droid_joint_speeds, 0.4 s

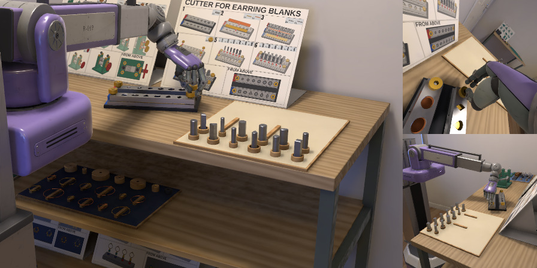R joints -8 81 166 -39 -87 99, 703 -32 60, 0 -4 -100, 5 -100 4, 11, tips 14 44 115, 24 70 123, 6 70 123, -8 31 78, -18 32 70. Torso joints 703. Base. Camera -863 -854 626, 83 42 -37, 45 -89 1

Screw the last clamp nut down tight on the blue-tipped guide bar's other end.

[0.00, 0.00, 0.001, 0.00, 0.00, 0.00, 0.47, 0.012, -0.045, 0.003, 0.000, 0.000, 0.000, 0.000, 0.000, 0.000, 0.000, 0.000, 0.000, 0.000, 0.000, 0.000, 0.000, 0.000, 0.000, 0.000]
